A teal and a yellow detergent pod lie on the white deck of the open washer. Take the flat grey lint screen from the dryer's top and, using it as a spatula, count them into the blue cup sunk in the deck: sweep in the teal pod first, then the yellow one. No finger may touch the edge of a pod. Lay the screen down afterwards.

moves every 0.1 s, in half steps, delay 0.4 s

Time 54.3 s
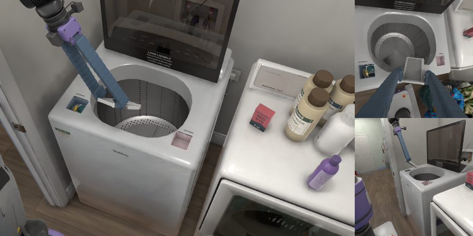C552 R466711428540592497574466442081e426549344

R600510474512530479500
R606510473512530481500
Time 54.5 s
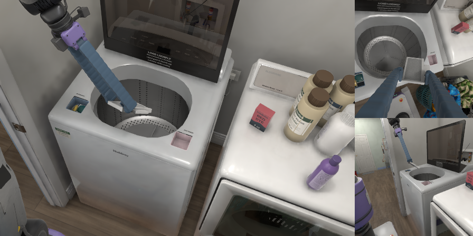C552 R474712425547588494564462433081e426550347

R608510473515528483500
R608512471515526483500
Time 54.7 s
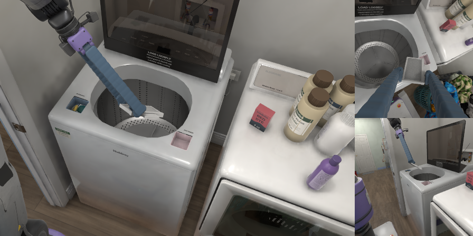C552 R485713423552585491552461424081e428552350

R606510467517522483500
R606512467519518484500
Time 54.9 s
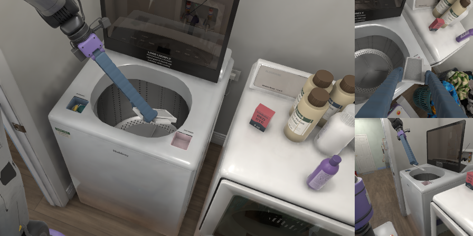C552 R496715421556582489541462417081e431553353

R607512465519516486500
R605512465521514486500
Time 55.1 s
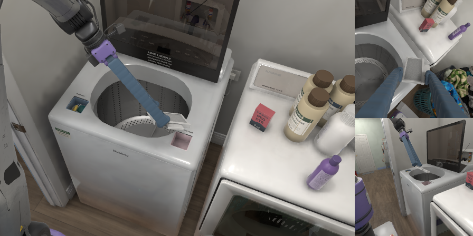C552 R508716418559580488530465411081e435554355

R603514463521514486500
R603514461521512486500
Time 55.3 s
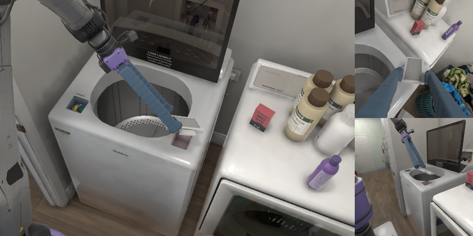C552 R519718415562578489522469407081e439555356

R605514463519510484500
R605516463517510483500
